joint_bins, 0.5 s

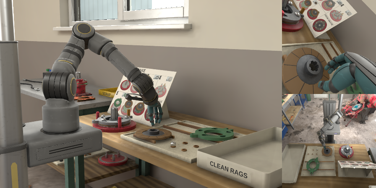R joints -42 45 -70 129 -71 -59 63, 460 -65 89, 8 1 -100, 94 34 8, 29, tips 13 19 105, 20 60 106, 6 61 106. Torso joints 570. Base. Camera -529 -1175 460, 63 76 -17, 77 -64 0

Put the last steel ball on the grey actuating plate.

197 156 139 80 102 90 117 95 128 128 128 128 128 128 128 128 128 128 128 128 128
